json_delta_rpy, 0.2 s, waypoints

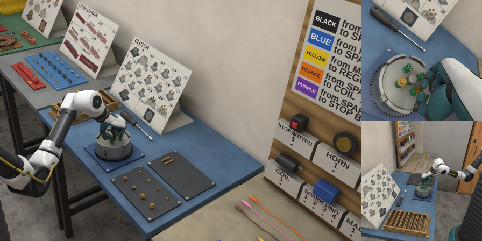R 516 -328 953, -5 5 -100, 80 -59 -7, 0, tips 17 36 106, 19 57 107, 6 45 63, -10 42 57, -22 41 51. Base. Camera -543 -845 1852, 80 20 -57, 28 -96 7

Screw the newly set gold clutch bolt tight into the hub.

{"arm": {"position": {"x": 0.0, "y": 1.8, "z": 0.1}, "rotation": {"roll": -0.4, "pitch": 0.4, "yaw": -29.2}, "thumb": {"thumb_x": 1.3, "thumb_y": 8.6, "thumb_z": -5.1}, "index": {"index_x": 1.6, "index_y": -8.7, "index_z": -5.1}, "middle": {"middle_x": 0.0, "middle_y": 0.1, "middle_z": -0.2}, "ring": {"ring_x": -0.1, "ring_y": 0.2, "ring_z": -0.5}, "little": {"little_x": 0.6, "little_y": -0.4, "little_z": 0.3}}, "base": {"forward": -0.1, "left": -0.3, "turn_left": 0.0}}
